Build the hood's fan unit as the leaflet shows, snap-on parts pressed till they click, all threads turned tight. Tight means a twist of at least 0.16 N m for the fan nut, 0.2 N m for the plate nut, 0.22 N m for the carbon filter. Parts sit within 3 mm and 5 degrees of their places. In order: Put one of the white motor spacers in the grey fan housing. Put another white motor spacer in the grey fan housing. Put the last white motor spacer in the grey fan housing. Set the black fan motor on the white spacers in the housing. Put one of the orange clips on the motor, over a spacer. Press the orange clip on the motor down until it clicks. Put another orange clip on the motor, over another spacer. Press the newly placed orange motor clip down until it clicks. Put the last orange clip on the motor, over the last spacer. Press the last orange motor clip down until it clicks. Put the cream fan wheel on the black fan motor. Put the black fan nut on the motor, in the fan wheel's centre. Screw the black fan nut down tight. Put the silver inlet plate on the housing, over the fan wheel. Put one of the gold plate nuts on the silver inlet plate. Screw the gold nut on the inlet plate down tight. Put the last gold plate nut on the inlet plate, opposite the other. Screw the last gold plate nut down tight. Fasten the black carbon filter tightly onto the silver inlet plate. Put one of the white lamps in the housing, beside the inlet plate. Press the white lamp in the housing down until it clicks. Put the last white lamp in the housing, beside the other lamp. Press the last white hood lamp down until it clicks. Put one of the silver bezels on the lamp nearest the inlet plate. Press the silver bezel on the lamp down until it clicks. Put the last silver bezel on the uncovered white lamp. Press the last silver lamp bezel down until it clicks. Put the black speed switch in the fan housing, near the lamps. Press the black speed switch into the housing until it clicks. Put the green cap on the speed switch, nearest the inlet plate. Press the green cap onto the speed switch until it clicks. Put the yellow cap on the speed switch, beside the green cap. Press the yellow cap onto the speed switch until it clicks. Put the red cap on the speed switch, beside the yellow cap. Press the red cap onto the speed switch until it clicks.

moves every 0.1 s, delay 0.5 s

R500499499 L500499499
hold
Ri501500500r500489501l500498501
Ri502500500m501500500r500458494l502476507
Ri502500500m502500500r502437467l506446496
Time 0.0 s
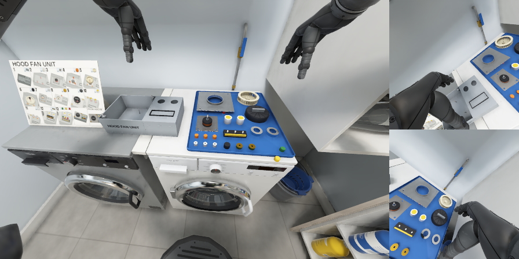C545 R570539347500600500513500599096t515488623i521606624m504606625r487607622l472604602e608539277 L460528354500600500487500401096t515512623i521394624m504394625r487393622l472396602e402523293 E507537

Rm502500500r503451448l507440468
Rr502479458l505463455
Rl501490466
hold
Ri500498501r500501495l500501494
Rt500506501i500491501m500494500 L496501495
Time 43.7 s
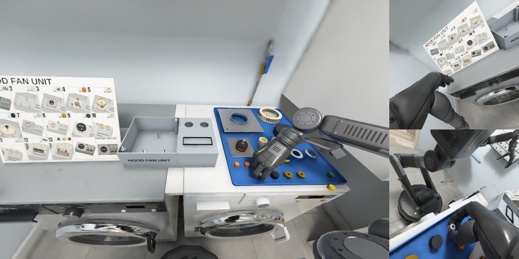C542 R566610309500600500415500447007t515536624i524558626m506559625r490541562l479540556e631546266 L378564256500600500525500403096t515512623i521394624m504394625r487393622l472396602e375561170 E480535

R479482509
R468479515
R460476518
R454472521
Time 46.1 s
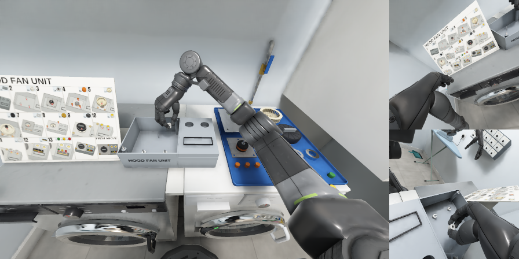C542 R475587348501600499415500447007t516536625i524558626m506559625r490542558l478541552e551570325 L378564256500600500525500403096t515512623i521394624m504394625r487393622l472396602e375561170 E480535

R500518501
R501513500
R502509499
R501505499
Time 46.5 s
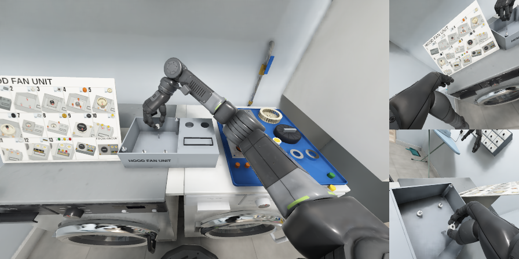C542 R465595353500600500415500447007t516536625i524558626m506558625r490542558l478541552e540570324 L378564256500600500525500403096t515512623i521394624m504394625r487393622l472396602e376561170 E480535

R501503499
hold
hold
Rt501508498
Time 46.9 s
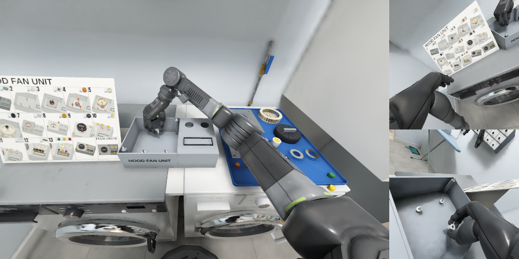C542 R465601353500600500415500447007t516536625i524558626m506558625r490542558l478541552e541573323 L378564256500600500525500403096t515512623i521394624m504394625r487393622l472396602e375561170 E480535

hold
hold
hold
hold
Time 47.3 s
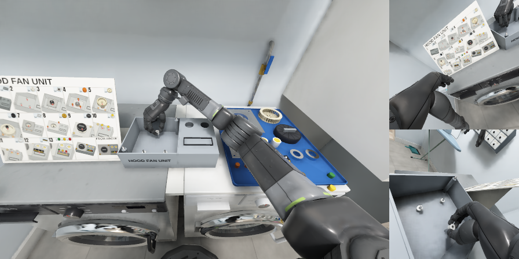C542 R465602353500600500415500447007t516536625i524558626m506558625r490542558l478541552e541574323 L378564256500600500525500403096t515512623i521394624m504394625r487393622l472396602e375561170 E480535

R503498499
hold
hold
hold
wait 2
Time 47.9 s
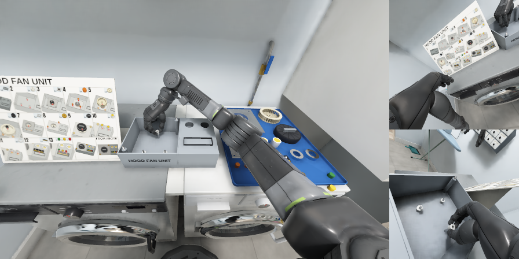C542 R465602353500600500415500447007t515536625i524558626m506558625r490542558l478541552e541574323 L378564256500600500525500403096t515512623i521394624m504394625r487393622l472396602e375561170 E480535

hold
hold
hold
R501500500
R501501500
R502503500
R502504500
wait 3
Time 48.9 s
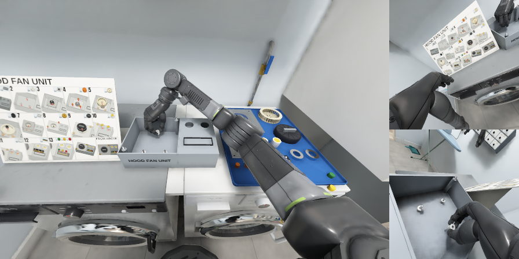C542 R465602353500600500415500447007t515536625i524558626m506558625r490542558l478541552e541574323 L378564256500600500525500403096t515512623i521394624m504394625r487393622l472396602e375561170 E480535

R501504499
R501509499
R501513499
R501512500
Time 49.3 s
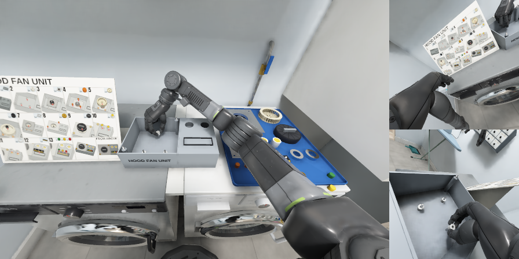C542 R465603353500600500415500447007t515536625i524558626m506558625r490542558l478541552e541575323 L378564256500600500525500403096t515512623i521394624m504394625r487393622l472396602e375561170 E480535

R502510500
R501506499t501506498i499495498m500498499
Rt500502500i500498500m500499500
Rt500499500i500501500m500501500
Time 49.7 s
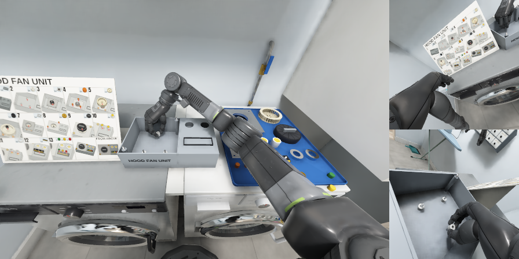C542 R465606353500600500415500447007t515536625i524558626m506558625r490542558l478541552e541577323 L378564256500600500525500403096t515512623i521394624m504394625r487393622l472396602e375561170 E480535

Rt500499500i500502500m500502500
R502498500t500498500i500502500m500502500
Rt500498500i500503500m500503500
Rt501495500i500505500m500505500r500499501l500499501
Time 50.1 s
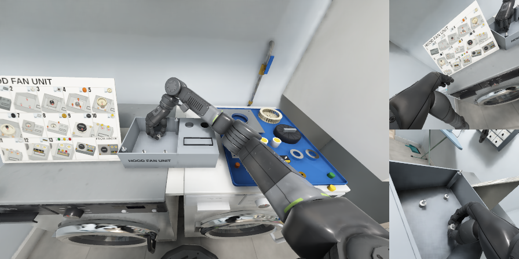C542 R465609353500600500415500447008t515536625i524557626m506559625r490542558l478541552e542578322 L378564256500600500525500403096t515512623i521394624m504394625r487393622l472396602e375561170 E480535

R501499499m500504500r500500503l500499504
Rt500498499i499502499m500501500r500500504
Rm500499500r500500504l500500503
R501494500
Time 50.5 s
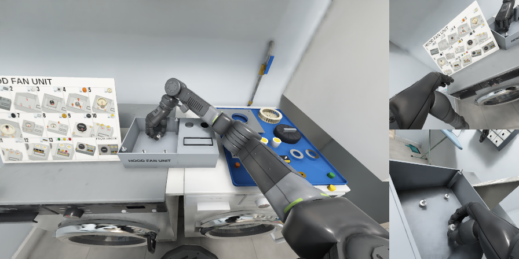C542 R465609353500600500415500447012t515533625i524560626m506561625r490542558l478541552e542578322 L378564256500600500525500403096t515512623i521394624m504394625r487393622l472396602e375561170 E480535

R501486500r500500502l500500502
R501474499r500500502
R501463499
R503456499500501500500l501500501e498474505
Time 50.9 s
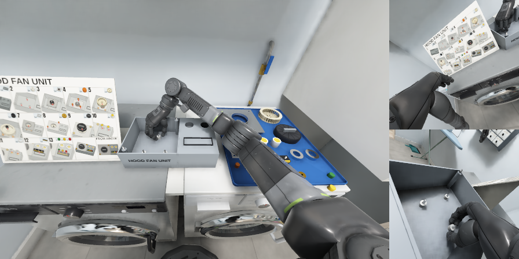C542 R465609353500600500415500447020t515530625i524564625m506564625r490542561l478540556e542578322 L378564256500600500525500403096t515512623i521394624m504394625r487393622l472396602e375561170 E480535

R506455499r500499501
R513460498500503500500t500494500i500506500m500506500l501499501
R521467497500505500500t500488500i500512500m500512500r500499501
R532476496500508500500t500484500i500516500m500516500
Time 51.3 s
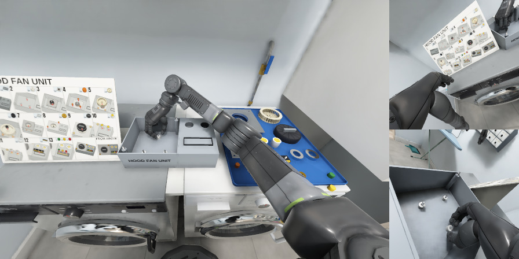C542 R465603353500600500415500447019t515530624i523564625m506564625r490542564l478540558e541574323 L378564256500600500525500403096t515512623i521394624m504394625r487393622l472396602e375561169 E480535

R542483495500510500500t500485500i500515500m500515500
R551489494499512500500
R557492493499513500500
R560494492499514500500
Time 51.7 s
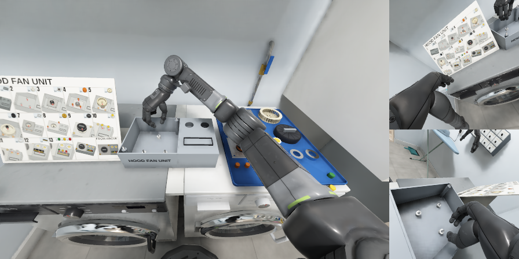C542 R468587353500600500414500449026t515527624i523567625m506567625r490541565l479540559e544567325 L378564256500600500525500403096t515512623i521394624m504394625r487393622l472396602e376561170 E480535

R560496492500514500500e561506487
R560499492500515500500
R561501492499515500500
R561504492499515500500
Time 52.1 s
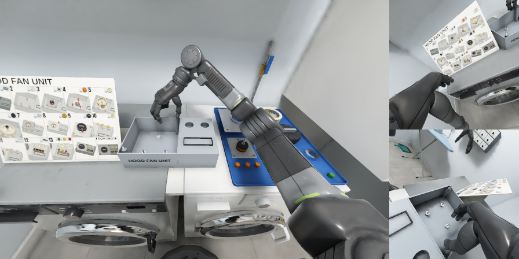C542 R484581351500600500408500462059t515510624i523584625m506584625r490540566l479539559e563570324 L378564256500600500525500403096t515512623i521394624m504394625r487393622l472396602e375561170 E480535

R560506493499514500500
R560510493500514499500
R559512493500514499500
R557513493500513500500
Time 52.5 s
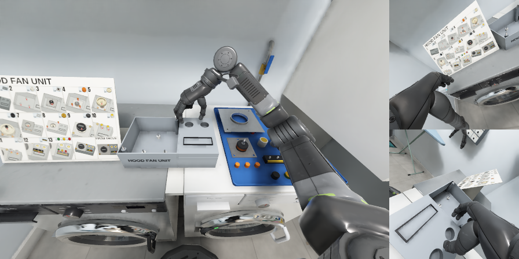C542 R507580348500600501402500480060t515509624i523585625m506584625r490540566l479539559e586572317 L378564255500600500525500403096t515512623i521394624m504394625r487393622l472396602e375561169 E480535

R556514493499513500500
R551514494499512500500
R541513495500510500500
R529514497500507500500
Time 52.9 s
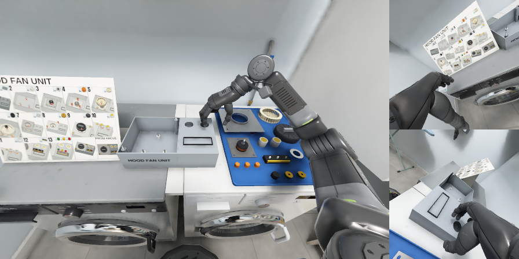C542 R530583345500600500400500500060t515509624i523585625m506584625r490540566l479539559e607573304 L378564256500600500525500403096t515512623i521394624m504394625r487393622l472396602e375561170 E480535

R518517498500505500500
R509519499
R504517500
R501513500
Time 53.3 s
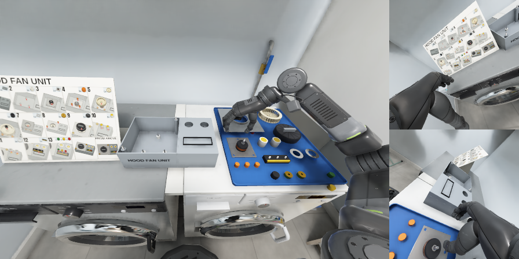C542 R550589343500600500401500517060t515509624i523585625m506584625r490540566l479539559e623566286 L378564256500600500525500403096t515512623i521394624m504394625r487393622l472396602e375561170 E480535

R500508501
hold
R500501500
hold
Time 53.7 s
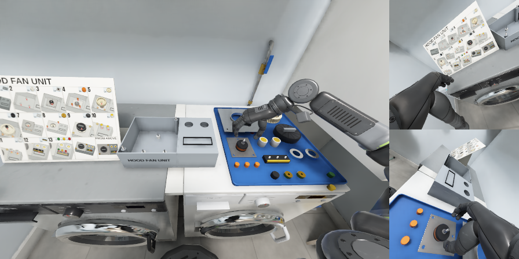C542 R557595342500600500403500522060t515509624i523585625m506584625r490540566l479539559e627561279 L378564256500600500525500403096t515512623i521394624m504394625r487393622l472396602e375561170 E480535

R500500500
hold
hold
hold
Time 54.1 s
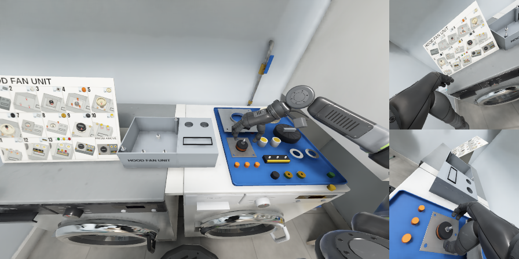C542 R557598342500600500403500522060t515509624i523585625m506584625r490540566l479539559e627561279 L378564256500600500525500403096t515512623i521394624m504394625r487393622l472396602e375561170 E480535

hold
R498500501
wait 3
R500506500
R500513500
R500519500
R500518500
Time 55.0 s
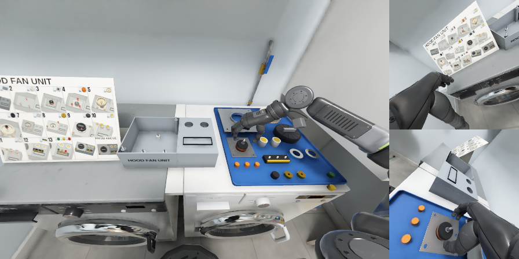C542 R557599342500600500403500522060t515509624i523585625m506584625r490540566l479539559e627562279 L378564256500600500525500403096t515512623i521394624m504394625r487393622l472396602e375561170 E480535

R500515500
R500511500
hold
R500502500
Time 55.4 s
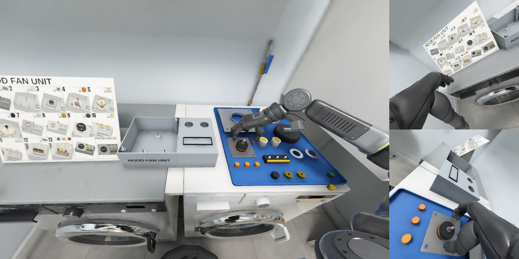C542 R557603342500600500403500522060t515509624i523585625m506584625r490540566l479539559e627562279 L378564256500600500525500403096t515512623i521394624m504394625r487393622l472396602e375561170 E480535

hold
Rt500504500i500497500m500497500
Rt500506500i500495500m500495500
Rt500506500i500495500m500495500
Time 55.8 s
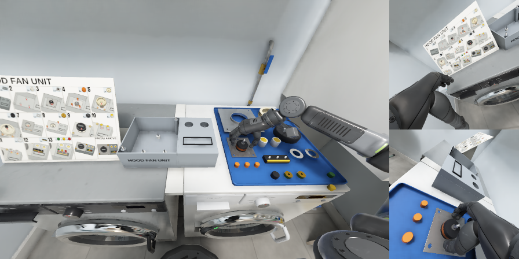C542 R557608342500600500403500522060t515509624i523585625m506584625r490540566l479539559e627562279 L378564256500600500525500403096t515512623i521394624m504394625r487393622l472396602e375561170 E480535

Rt500505500i500495500m500495500
Rt500504500i500495500m500495500
Rt500504500i500496500m500495500
Rt500498500i500496500m500495500
Ri500499500m500498500
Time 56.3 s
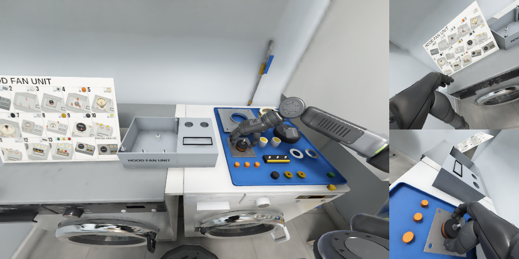C542 R557608342500600500403500522051t515514624i523580625m506580625r490540566l479539559e627562278 L378564256500600500525500403096t515512623i521394624m504394625r487393622l472396602e375561170 E480535

Rt501513498i500495499m500495498r500500499l500500499
Rt502528494i499489498m500489496r500500497l500500497
Rt503536489i499484496m500484494
Ri498484497r500500497l501501497
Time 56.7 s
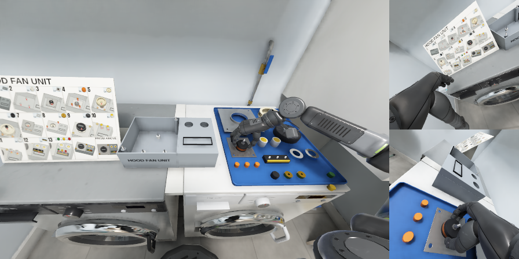C542 R557608342500600500403500522045t515515624i523575625m506574626r490540566l479539559e628561278 L378564256500600500525500403096t515512623i521394624m504394625r487393622l472396602e375561170 E480535

Rt503535489i498482496m499482494r500500497
Rl501501498
Rr500500497l500500498
hold
R500495500r500501497l500500498
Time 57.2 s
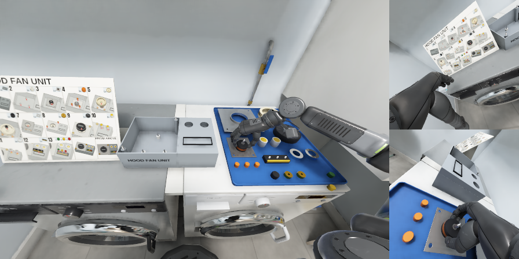C542 R557608342500600500403500522040t515519624i524574625m506574625r490540562l479540556e627561278 L378564256500600500525500403096t515512623i521394624m504394625r487393622l472396602e375561170 E480535

R500486500
R499472501
R498459500r500501499l500501499
R494452500
R488453499e490508518
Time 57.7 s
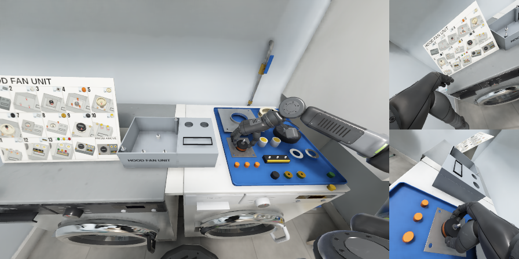C542 R557608342500600500403500522040t515519624i524574625m505573625r490540559l479540553e627561278 L378564256500600500525500403096t515512623i521394624m504394625r487393622l472396602e375561170 E480535

R479460500r500501499
R469468500
R457475499
R448480499
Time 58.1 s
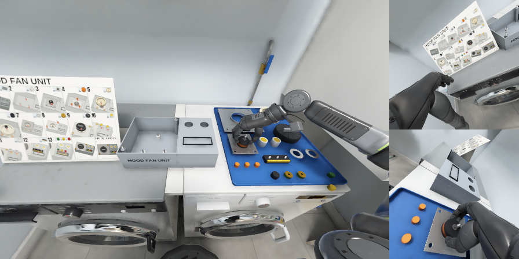C542 R556597342500600500403500522040t515519624i524573625m505573625r490542557l478541552e626562280 L378564256500600500525500403096t515512623i521394624m504394625r487393622l472396602e375561170 E480535

R441482499
R439485499
R438487498
R438491498
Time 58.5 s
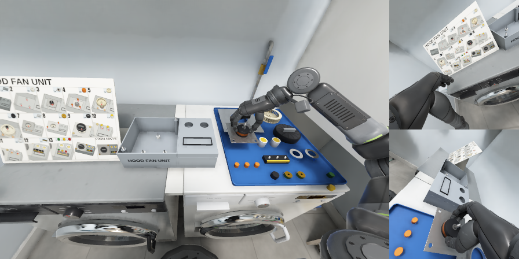C542 R547583342500600500403500522040t515519624i524573625m505573625r490543556l478541551e619568292 L378564256500600500525500403096t515512623i521394624m504394625r487393622l472396602e375561170 E480535

R438495498e453498530
R438500498
R439504498
R440508498
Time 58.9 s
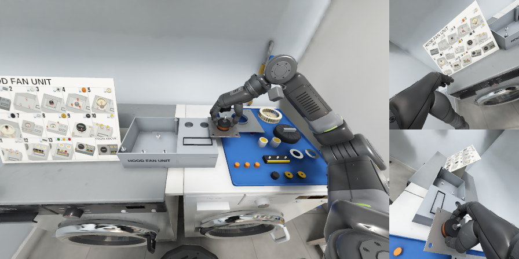C542 R522577342500600500403500523040t515519624i524573625m505573625r490543556l478541551e602572308 L378564256500600500525500403096t515512623i521394624m504394625r487393622l472396602e375561169 E480535

R440511498
R442513498
R447514498
R456515499
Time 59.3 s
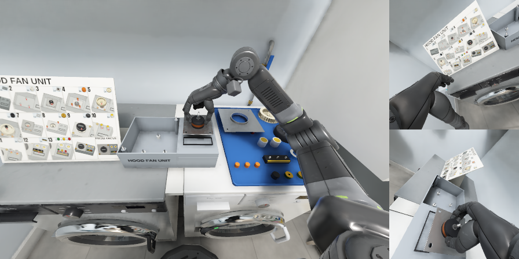C542 R501576341500600500403501522040t515519624i524573625m505573625r490543556l478541551e583571319 L378564255500600500525500403096t515512623i521394624m504394625r487393622l472396602e375561169 E480535

R468519499
R479525499
R489527500
R497525500
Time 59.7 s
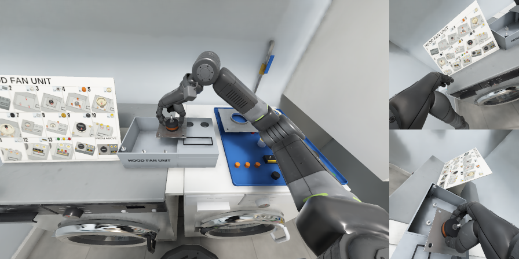C542 R478581341500600500403500522040t515519624i524573625m505573625r490543556l478541551e565573323 L378564255500600500525500403096t515512623i521394624m504394625r487393622l472396602e375561169 E480535

R500519500
R502513499
R501507499
R501504499
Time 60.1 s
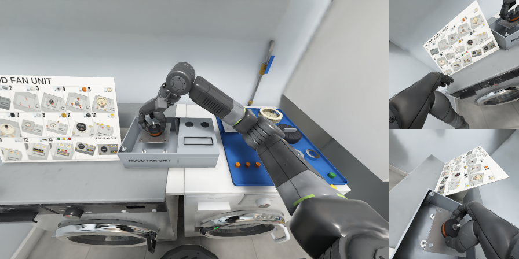C542 R466590340500600500403500523040t515519624i524573625m505573625r490543556l478541551e558577323 L378564255500600500525500403096t515512623i521394624m504394625r487393622l472396602e375561170 E480535

hold
hold
hold
hold
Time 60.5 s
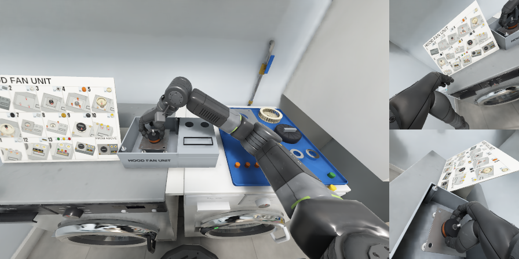C542 R465598340500600500403500523040t515519624i524573625m505573625r490543556l478541551e559581322 L378564255500600500525500403096t515512623i521394624m504394625r487393622l472396602e375561169 E480535

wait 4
R503497499
Ri497482496m501483495
hold
hold
R501498499
hold
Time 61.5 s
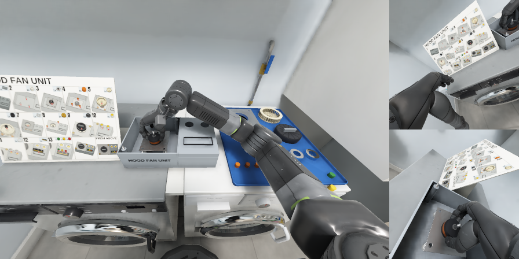C542 R465599340500600500403500522040t515519624i524573625m505573625r490543556l478541551e559581322 L378564255500600500525500403096t515512623i521394624m504394625r487393622l472396602e375561169 E480535

hold
hold
hold
hold
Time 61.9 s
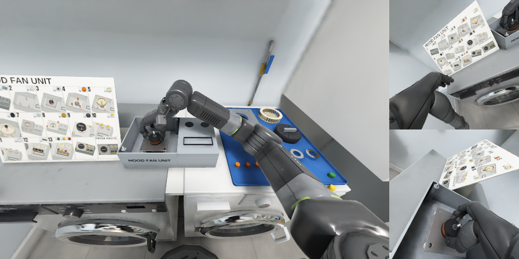C542 R465599340500600500403500522040t515519624i523574625m506573626r490543556l478541551e559581322 L378564255500600500525500403096t515512623i521394624m504394625r487393622l472396602e375561169 E480535

hold
R501498499501499501500
R501498498502499501500
R501501498
R501502498
R501502499
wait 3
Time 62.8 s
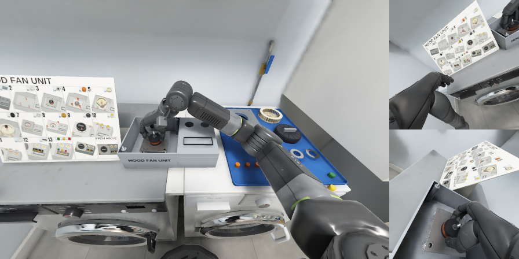C542 R465600340499600502402499521040t515519624i523574625m506573626r490543556l478541551e560582322 L378564255500600500525500403096t515512623i521394624m504394625r487393622l472396602e375561169 E480535

R502501500
R502504500
R502505500
R501503499
hold
